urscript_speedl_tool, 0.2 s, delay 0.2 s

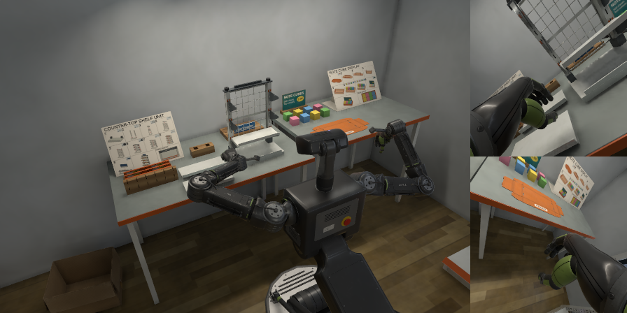R 713 931 1473, 1 100 8, 11 -8 99, 42, tips 15 18 124, 24 75 125, 6 75 125, -10 40 66, -21 39 59. L -89 945 1444, -19 85 50, 26 53 -81, 24, tips 15 -27 125, 21 -67 125, 4 -67 125, -12 -67 122, -27 -68 110. Base. Camera 1798, -4 53 85, 100 7 0

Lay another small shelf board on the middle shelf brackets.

speedl(in_tool([0.000, 0.000, 0.000, 0.00, 0.00, 0.00]), a=5) # right
rq_move(143) # right
set_thumb([0.000, 0.000, 0.000]) # right
set_index([0.000, 0.000, 0.000]) # right
set_middle([0.000, 0.000, 0.000]) # right
set_ring([0.000, 0.000, 0.000]) # right
set_little([0.000, 0.000, 0.000]) # right
speedl(in_tool([-0.205, 0.086, 0.043, -0.08, 0.03, -0.10]), a=5) # left
rq_move(191) # left
set_thumb([0.000, 0.000, 0.000]) # left
set_index([0.000, 0.000, 0.000]) # left
set_middle([0.000, 0.000, 0.000]) # left
set_ring([0.000, 0.000, 0.000]) # left
set_little([0.000, 0.000, 0.000]) # left
set_base([0.000, 0.000, 0.00])
